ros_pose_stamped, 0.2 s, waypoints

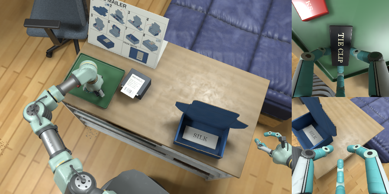R 653 -247 923, 28 67 -69, 67 -65 -36, 40, tips 0 -28 147, 24 14 147, -24 14 147. L 426 540 760, 0 0 -100, 96 30 0, 48, tips 0 33 146, 27 -16 146, -28 -16 146. Base. Camera 186 29 2052, 27 21 -94, 61 -79 0
right_pose: {position: {x: 0.6532, y: -0.2475, z: 0.9233}, orientation: {x: -0.870, y: -0.298, z: -0.261, w: 0.296}}
right_gripper: {position: 0.0398}
right_thumb: {thumb_x: 0.0000, thumb_y: -0.0282, thumb_z: 0.1467}
right_index: {index_x: 0.0240, index_y: 0.0138, index_z: 0.1469}
right_middle: {middle_x: -0.0241, middle_y: 0.0139, middle_z: 0.1466}
left_pose: {position: {x: 0.4259, y: 0.5404, z: 0.7598}, orientation: {x: -0.593, y: -0.805, z: -0.001, w: 0.001}}
left_gripper: {position: 0.0483}
left_thumb: {thumb_x: 0.0000, thumb_y: 0.0328, thumb_z: 0.1462}
left_index: {index_x: 0.0273, index_y: -0.0162, index_z: 0.1461}
left_middle: {middle_x: -0.0279, middle_y: -0.0155, middle_z: 0.1459}
base: {forward: 0.0000, left: 0.0000, turn_left: 0.000}

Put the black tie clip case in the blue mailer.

right_pose: {position: {x: 0.6531, y: -0.2477, z: 0.9233}, orientation: {x: -0.871, y: -0.293, z: -0.259, w: 0.296}}
right_gripper: {position: 0.0395}
right_thumb: {thumb_x: 0.0000, thumb_y: -0.0273, thumb_z: 0.1467}
right_index: {index_x: 0.0237, index_y: 0.0135, index_z: 0.1468}
right_middle: {middle_x: -0.0237, middle_y: 0.0135, middle_z: 0.1466}
left_pose: {position: {x: 0.4259, y: 0.5404, z: 0.7938}, orientation: {x: -0.593, y: -0.805, z: 0.002, w: -0.001}}
left_gripper: {position: 0.0337}
left_thumb: {thumb_x: 0.0000, thumb_y: 0.0246, thumb_z: 0.1436}
left_index: {index_x: 0.0159, index_y: -0.0098, index_z: 0.1421}
left_middle: {middle_x: -0.0178, middle_y: -0.0098, middle_z: 0.1428}
base: {forward: -0.0001, left: -0.0003, turn_left: 0.000}
